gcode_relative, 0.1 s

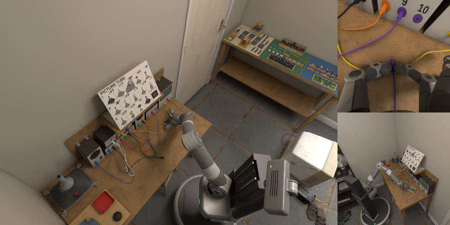R 460 -538 8, 59 -26 -76, -28 -95 11, 5, tips 0 -17 157, 30 124 157, 0 12 161, -30 124 157. Camera 449 423 1460, 0 -59 -81, -99 -10 7

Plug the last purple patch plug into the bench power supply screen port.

G91 G1 X0.0 Y0.0 Z0.0 A0.0 B0.0 C0.0 S0.0
M100 (thumb) 0.0 8.8 -4.5
M100 (index) 0.0 -3.7 2.7
M100 (middle) 0.0 -13.0 -8.8
M100 (ring) 0.0 -3.7 2.7
